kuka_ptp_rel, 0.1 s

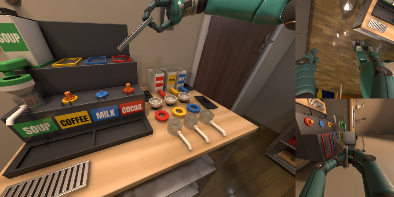R joints 46 72 -14 72 140 -78 -71, 539 -337 341, 29 91 -29, 9 28 96, 0, tips 0 -7 143, 12 8 146, -12 8 146. L joints 92 113 -50 133 -56 99 -42, 266 339 362, 0 0 -100, 0 -100 0, 126, tips 0 75 145, 12 -74 147, -12 -74 147. Torso joints 471. Base. Head -38 31. Camera 179 -55 284, 67 -52 -52, -61 -79 0

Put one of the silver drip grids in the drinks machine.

R: PTP_REL {A1 0.37, A2 0.32, A3 -0.25, A4 -0.07, A5 -0.33, A6 -0.25, A7 0.24}
